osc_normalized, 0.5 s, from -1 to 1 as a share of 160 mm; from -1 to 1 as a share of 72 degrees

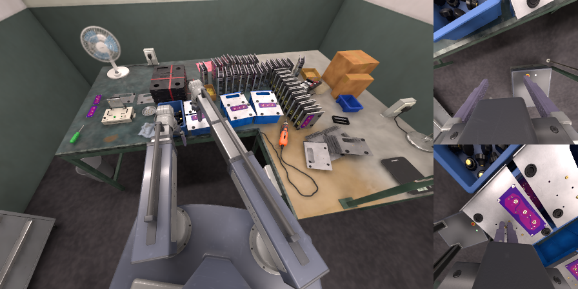R 686 190 929, 0 0 -100, 90 -44 0, 5. L 484 288 929, 0 0 -100, 0 -100 0, 80. Camera 32 9 1617, 56 6 -83, 11 -99 0

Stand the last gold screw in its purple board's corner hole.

[0.005, 0.002, 0.010, 0.000, 0.000, 0.000, 1.00, -0.005, 0.002, 0.016, 0.000, 0.000, 0.000, -1.00]
